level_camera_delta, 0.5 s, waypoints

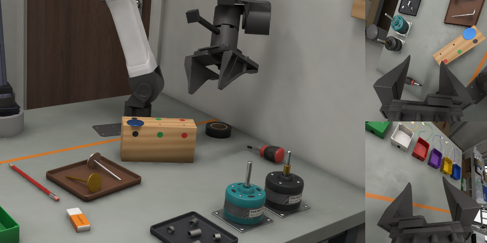R -508 388 856, 38 59 -71, -35 -62 -70, 75. L 79 351 1177, -5 80 -60, -74 37 56, 72. Camera 514, 3 34 94, 100 -9 0

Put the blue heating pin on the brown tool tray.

L480504500505552470492
